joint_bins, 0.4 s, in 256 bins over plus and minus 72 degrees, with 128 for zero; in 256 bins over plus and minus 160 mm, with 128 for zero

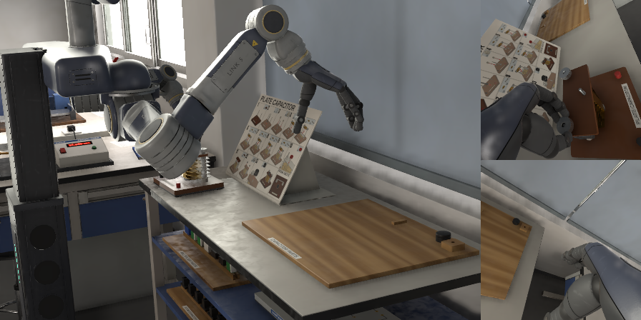R joints 90 91 -48 93 82 -97 14, 401 -489 360, 0 0 -100, 97 -26 0, 96, tips 15 -12 123, 21 106 124, 4 106 125, -13 107 122, -28 104 102. L joints 75 85 -86 47 121 -91 -92, 452 514 136, 0 -1 -100, -43 90 -1, 20, tips 14 -29 124, 24 -64 125, 6 -64 125, -10 -43 56, -22 -42 51. Torso joints 615. Base. Camera -310 -1741 651, 37 90 -24, 92 -40 -5

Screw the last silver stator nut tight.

128 128 128 128 128 128 128 255 128 128 128 128 128 128 128 128 128 128 128 128 128 128 128 117 129 129 112 125 112 104 13 128 128 128 128 128 128 128 128 128 128 128 128 128 128 128 128 128 128 128
